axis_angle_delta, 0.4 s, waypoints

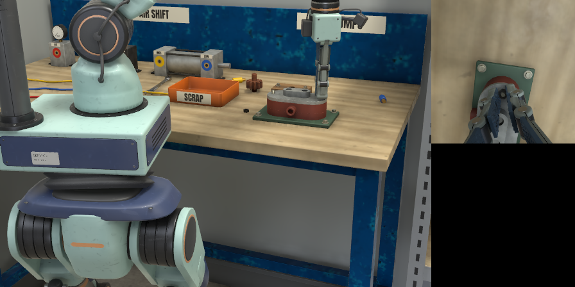R 365 -413 80, 1 0 -100, -99 -14 -1, 12. Camera -1048 -367 487, 92 14 -36, 14 -99 -2

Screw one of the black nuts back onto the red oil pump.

position: 0.1 0.0 0.0; rotation: 0.01 0.00 -1.00 42.4; gripper: 0.0
